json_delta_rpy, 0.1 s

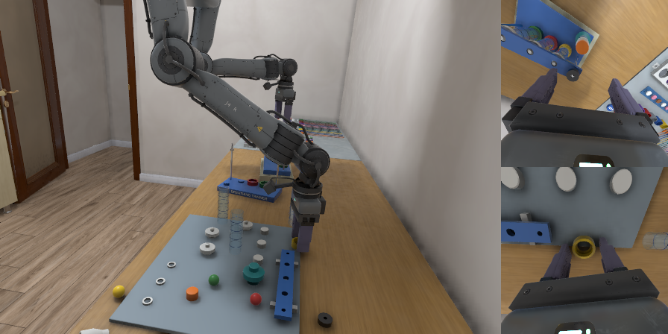R 415 -273 26, 0 0 -100, -23 97 0, 52. L 310 386 222, 0 0 -100, -42 91 0, 94. Base. Camera 375 -958 428, -13 94 -31, 99 16 6

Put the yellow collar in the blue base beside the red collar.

{"right": {"position": {"x": 0.2, "y": 0.3, "z": -0.7}}}
